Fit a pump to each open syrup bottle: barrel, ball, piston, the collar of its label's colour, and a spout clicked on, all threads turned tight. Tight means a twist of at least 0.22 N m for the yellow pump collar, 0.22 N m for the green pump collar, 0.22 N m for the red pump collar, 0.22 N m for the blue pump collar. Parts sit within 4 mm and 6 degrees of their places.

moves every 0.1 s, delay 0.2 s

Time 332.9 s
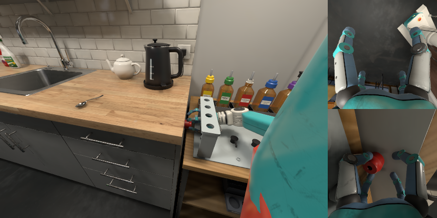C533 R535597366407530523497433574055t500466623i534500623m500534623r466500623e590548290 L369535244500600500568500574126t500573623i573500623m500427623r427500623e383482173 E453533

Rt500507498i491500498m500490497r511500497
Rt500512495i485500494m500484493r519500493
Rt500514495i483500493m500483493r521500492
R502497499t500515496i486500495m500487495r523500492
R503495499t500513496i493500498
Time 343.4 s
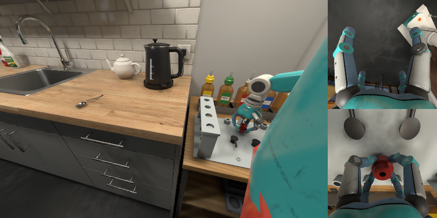C533 R594596356500600501449499586037t500476623i525500623m500526623r475500622e625511300 L369534244500600500568500574126t500573623i573500623m500427623r427500623e383482173 E453533

R510451519
R510451522
R510451522
R510452522
R510452522
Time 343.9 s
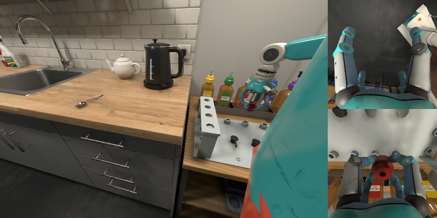C533 R599570365500600501449499586037t500475623i526500623m500526623r475500622e630495303 L369534244500600500568500574126t500573623i573500623m500427623r427500623e383482173 E453533

R510452523
R511453524
R513457529
R516464535
R518475540
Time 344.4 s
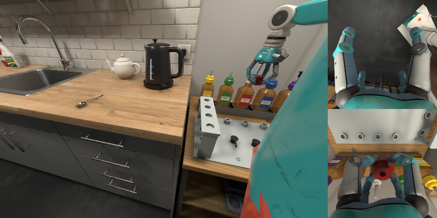C533 R605544378500600501449499586037t500475623i526500623m500526623r475500622e629484309 L369534244500600500568500574126t500573623i573500623m500427623r427500623e383482174 E453533

R519485543
R518493538
R516496531501500499500t500519491i474500487m501474487r524500488e475495527
R514499525t500522489i470500483m501470484r529500485
R512500521t500517492i475500488m501475488r523500489
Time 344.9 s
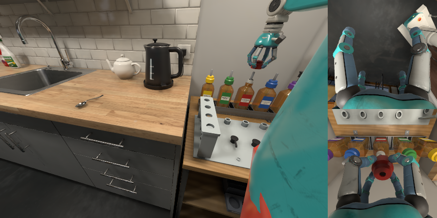C533 R613536398500600500449500586037t500475623i525500623m500526623r475500622e618478325 L369535244500600500568500574126t500573623i573500623m500427623r427500623e383482173 E453533

R508503515501501500500i477500489m501477489r521500490
Rm501477489
Rm501477489
hold
R500498500
